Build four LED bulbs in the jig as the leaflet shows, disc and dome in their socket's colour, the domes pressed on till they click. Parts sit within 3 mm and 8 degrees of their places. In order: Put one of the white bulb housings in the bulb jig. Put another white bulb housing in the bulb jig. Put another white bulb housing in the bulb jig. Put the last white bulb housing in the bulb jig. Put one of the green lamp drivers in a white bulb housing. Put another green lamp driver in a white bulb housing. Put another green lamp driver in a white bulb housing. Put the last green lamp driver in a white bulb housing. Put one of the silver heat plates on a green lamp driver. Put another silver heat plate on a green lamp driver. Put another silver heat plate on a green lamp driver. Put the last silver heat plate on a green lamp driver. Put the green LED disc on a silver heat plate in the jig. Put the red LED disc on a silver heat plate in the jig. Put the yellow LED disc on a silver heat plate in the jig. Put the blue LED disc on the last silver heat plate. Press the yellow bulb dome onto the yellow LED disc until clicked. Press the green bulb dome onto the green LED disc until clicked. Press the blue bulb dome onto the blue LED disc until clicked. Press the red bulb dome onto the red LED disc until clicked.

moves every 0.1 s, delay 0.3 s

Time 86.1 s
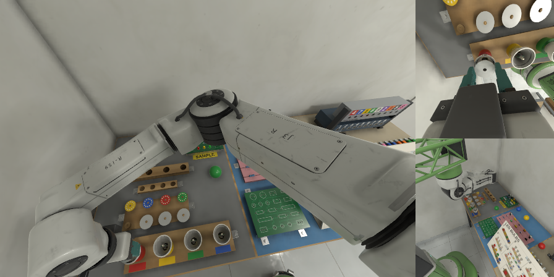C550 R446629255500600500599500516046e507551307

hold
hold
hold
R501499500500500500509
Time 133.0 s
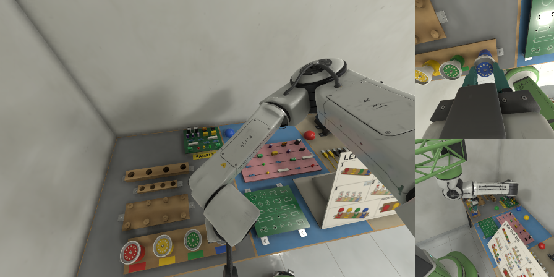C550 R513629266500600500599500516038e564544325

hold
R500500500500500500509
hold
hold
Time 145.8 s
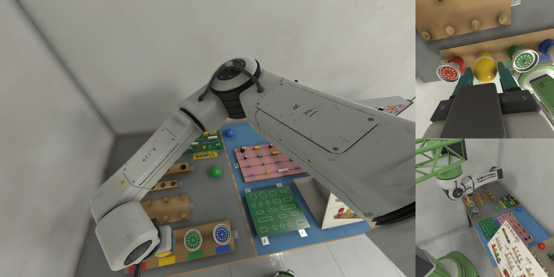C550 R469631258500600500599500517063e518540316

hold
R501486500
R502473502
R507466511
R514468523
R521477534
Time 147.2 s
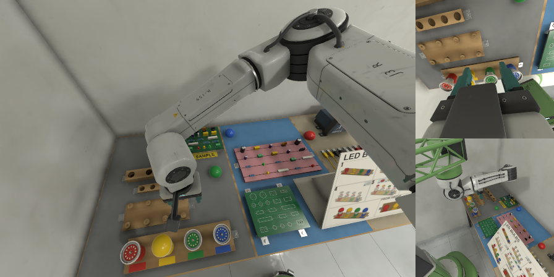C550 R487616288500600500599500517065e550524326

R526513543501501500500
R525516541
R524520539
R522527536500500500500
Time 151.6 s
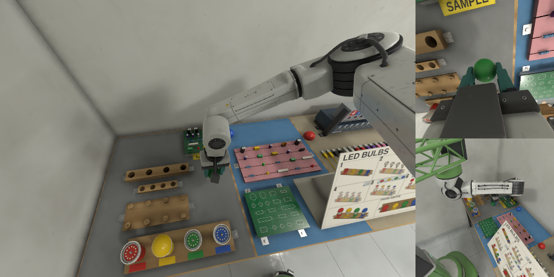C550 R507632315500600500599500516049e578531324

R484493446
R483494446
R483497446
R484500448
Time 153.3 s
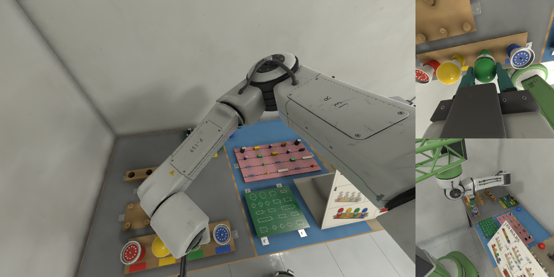C550 R491629262500600500599500516049e538541323

R500509500
R500512500
hold
R500512500
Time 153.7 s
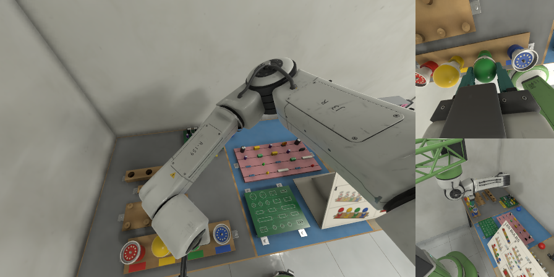C550 R491631262500600500599500516049e538543323

R500512500
hold
R500511500
R500506500
R500500500
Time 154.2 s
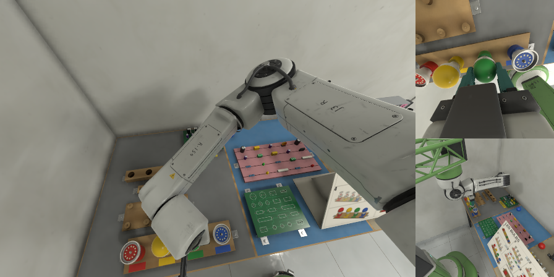C550 R491631262500600501599500516049e537543323

R500498500
R500496500
hold
hold
hold
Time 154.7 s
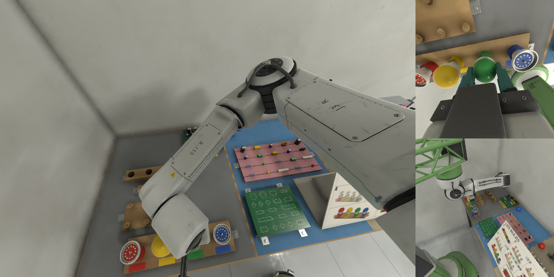C550 R490635263500600500599500517049e536547324

R500501500
R500503500500500500516
hold
hold
hold
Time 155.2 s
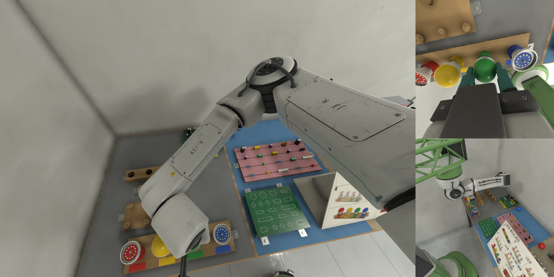C550 R491630262500600500599500516049e538542323

hold
hold
hold
hold
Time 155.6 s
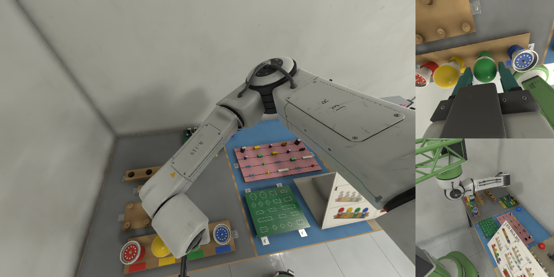C550 R491631262500600500599500516065e538542323

R500486500
R501472501
R505464510
R508463522501500500500
R512471534
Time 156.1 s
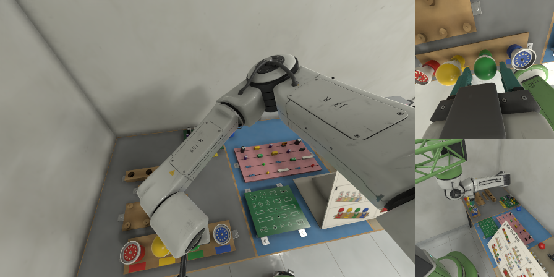C550 R491629262500600500599500516065e538541323

R515481543501500500500e548477505
R516490549502500500500
R517495550
R517499550502500500500
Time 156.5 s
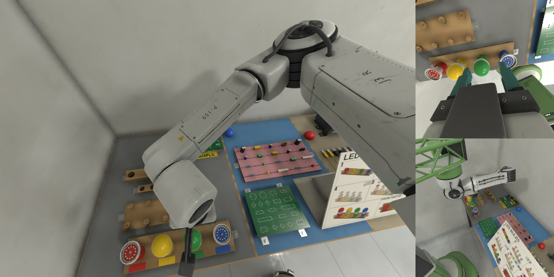C550 R495614273500600501599500516065e548528326

R517501550
R517503550502500500500
R517504551502500501500
R517505550502500501500
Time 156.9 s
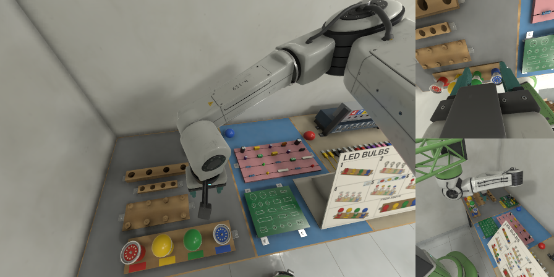C550 R502612294500600504599500516065e568521326

R517507549502500500500
R516508549503500500500
R516508549
R516509549502500501500
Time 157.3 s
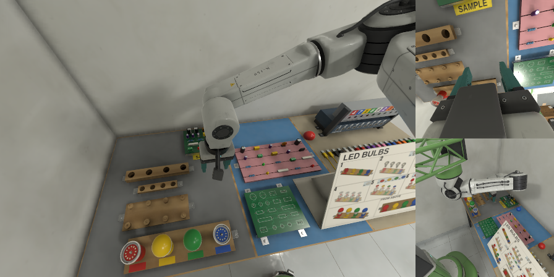C550 R509614316499600506599500516065e582519323

R517510550502500500500
R517510549503500500500
R516511549
R516513548502500501500
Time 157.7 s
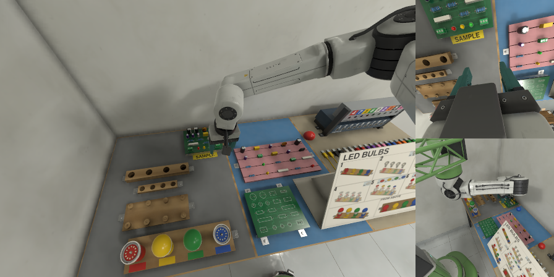C550 R516618337498600509599500516065e589521321

R516514548502500501500
R516516547502500500500
R515518547502500500500
R514521545
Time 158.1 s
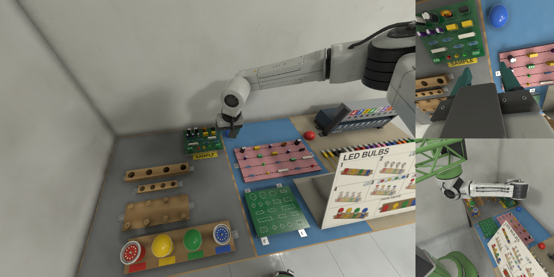C550 R523623357498599511599500516065e592526320

R514524540
R509524528
R505521516
R501512506
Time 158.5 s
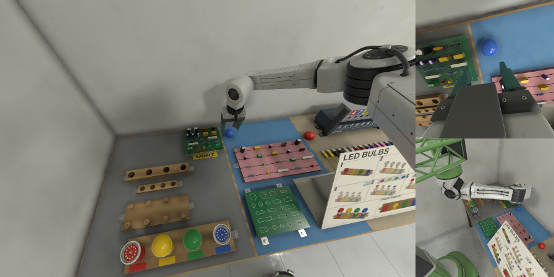C550 R530632377498599513599500516065e589536321

R500504501501500500500
hold
hold
hold
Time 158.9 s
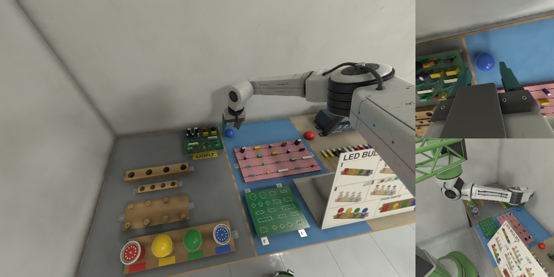C550 R532639383498599513599500516065e584544321

hold
hold
hold
R499499500
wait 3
R500506501
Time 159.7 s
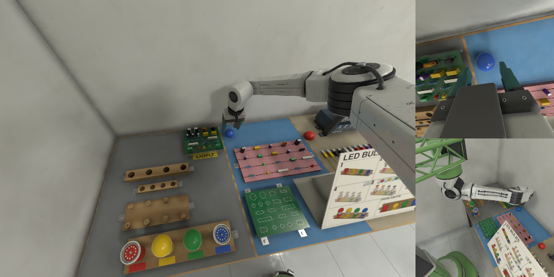C550 R532639383498599514599500516065e584544321

R500512502
R500518502
R500521503
R500520503
R499515502
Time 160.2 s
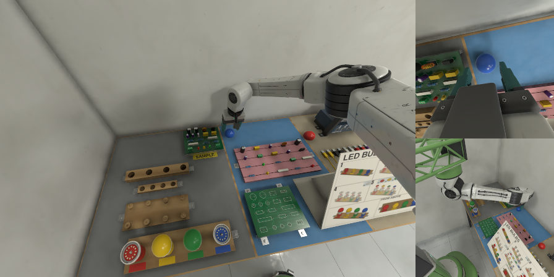C550 R532641384498599513599500516065e583546321

R500508501
hold
hold
hold
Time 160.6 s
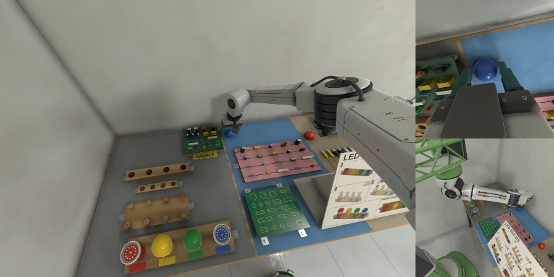C550 R532649385498599513599500516065e579552321

R500499500500500500475
hold
hold
hold
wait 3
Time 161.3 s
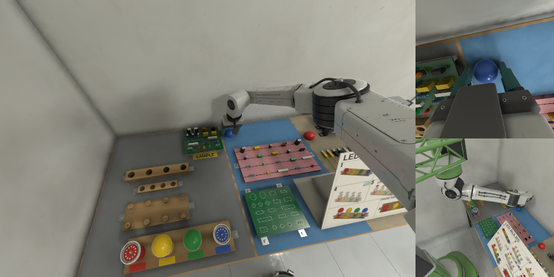C550 R532650385498599513599500516065e579552321

hold
hold
hold
R500491500
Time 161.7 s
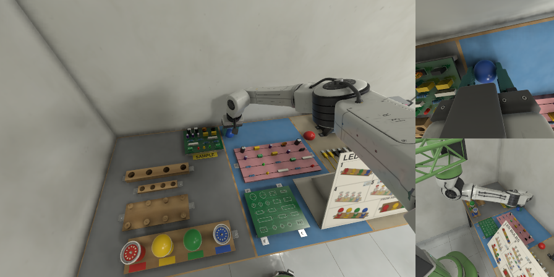C550 R532650385498599514599500516049e579552321

R500481499
R499470493
R497464484
R496464471
R494469460
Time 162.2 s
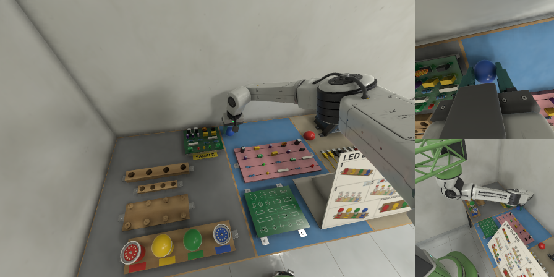C550 R532645384498599514599500516049e581549321

R493476452
R492481449e517479495
R492485448
R492488447
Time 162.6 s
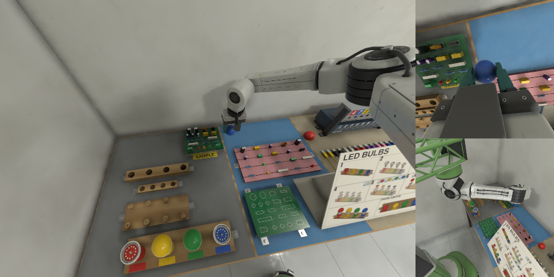C550 R529631371498599514599500516049e590536321

R492491447
R492492447
R492493447
R491494446
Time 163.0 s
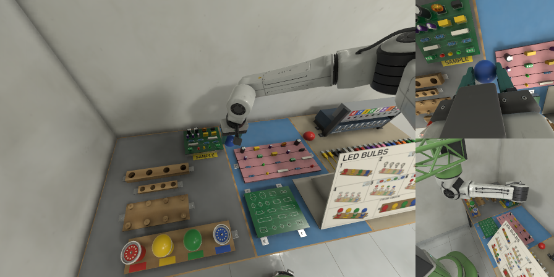C550 R526625349498599514599500516049e596528319

R491495446
R491496446
R492497447
R492498447
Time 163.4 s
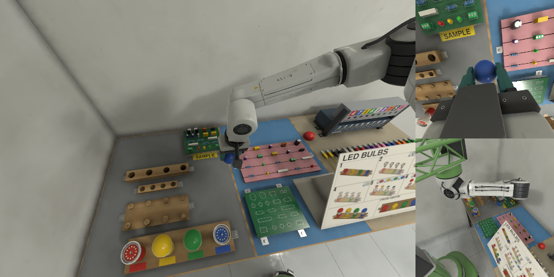C550 R522622327498599514599500516049e596523319

R492499446
R491500446
R491501447e469524509
R492502447e464530507
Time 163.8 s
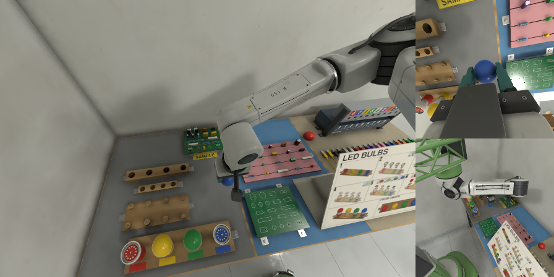C550 R519621304498599514599500516049e590524321

R492504447e456534505
R492507450e453536502
R494511462
R496511476
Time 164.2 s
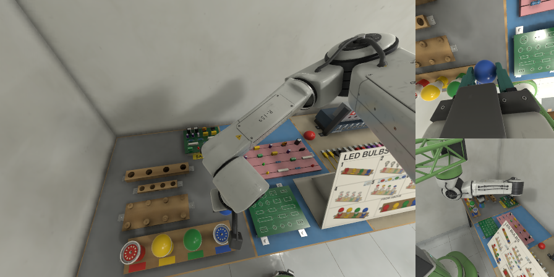C550 R515621281497599514599500516049e577532325

R498508488
R500503496
hold
hold
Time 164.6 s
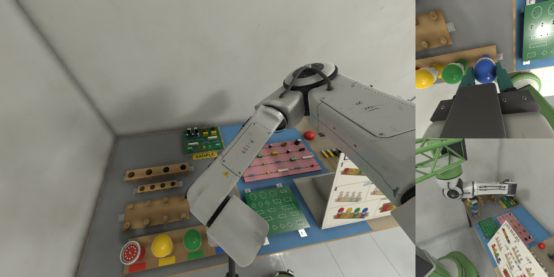C550 R513626267498599514599500516049e561545325

hold
R500504500
R500509500
R500511499
R500510500
R500509500
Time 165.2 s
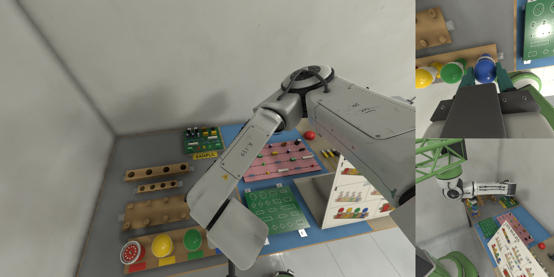C550 R513627267498599514599500516049e560547324

R500508500
R500509499
R500511500
R500511500
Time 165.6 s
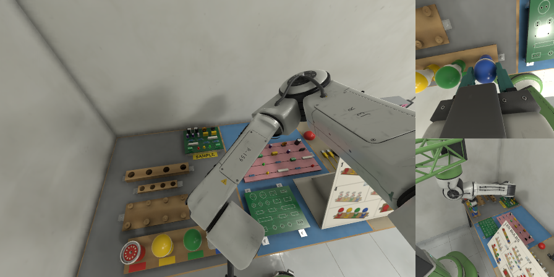C550 R513631267498599514599500516049e560549324

R500511500
hold
hold
R500505500
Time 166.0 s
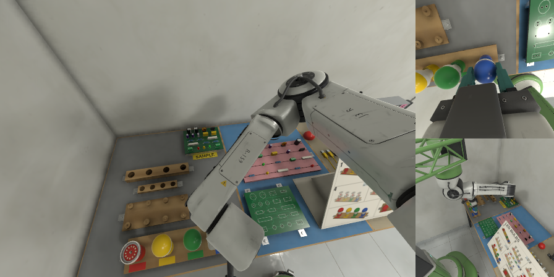C550 R513631267498599514599500516049e559550324

R500500500
R500497500
R500496500
R500496500
hold
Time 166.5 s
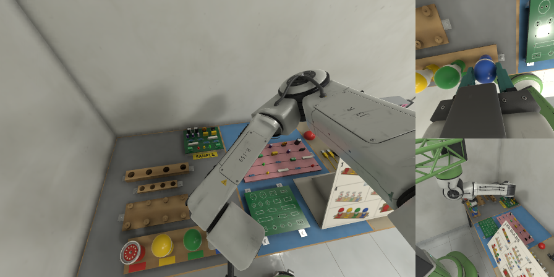C550 R513631267498599514599500516049e559549324

hold
hold
R500502500e502504499
R500503500500500500516
R500503500
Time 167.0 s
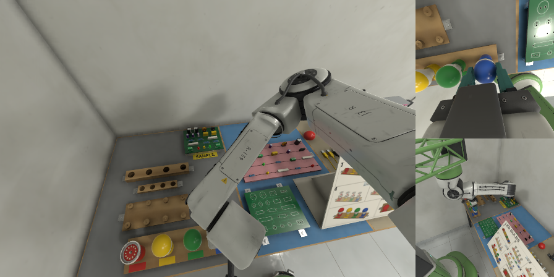C550 R513630267498599514599500516049e560548324

hold
hold
hold
hold
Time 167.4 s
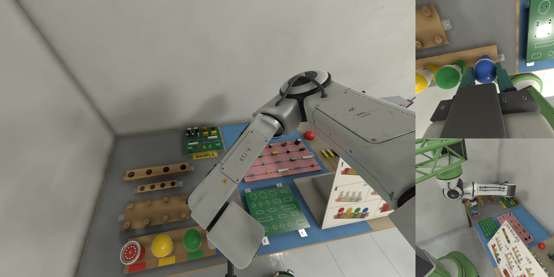C550 R513631267498599514599500516049e560549324

hold
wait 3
R500486500
R500473503500501500500
R500469517500503500500
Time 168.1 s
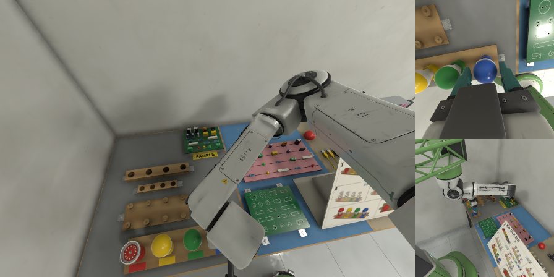C550 R513631267498599514599500516065e560549324

R500473534500505500500e531465503
R501480546500506500500e541467499
R502487551500506500500e542470496
R505492553500507500500e540475493
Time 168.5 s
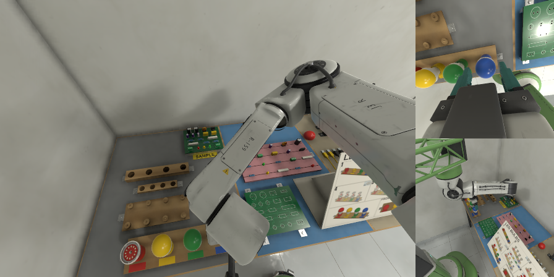C550 R513622269498599513599500515065e562542325

R508494554500508500500e538479492
R510496553500509500500e533485491
R512497553501509500500
R516498552501509500500
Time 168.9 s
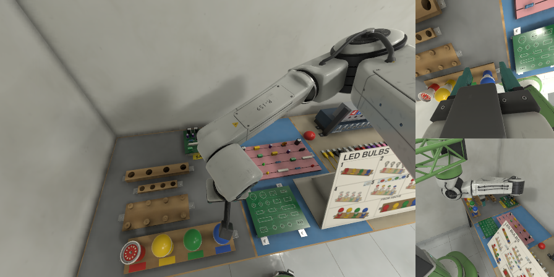C550 R514616290499599514600500505065e580529324

R518499551500509500500
R520500550500510500500e523498490
R523501549500510500500e521502490
R526501547501510500500
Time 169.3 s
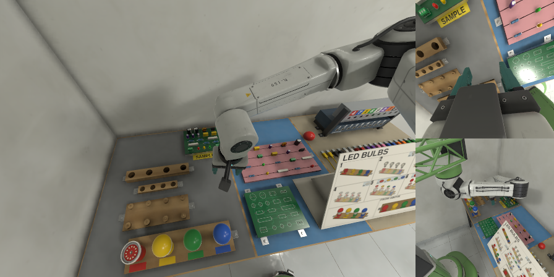C550 R519615313501599514600500492065e593524320

R528501546501510500500
R531502544500510500500
R534503542500511500500
R537504540501511500500
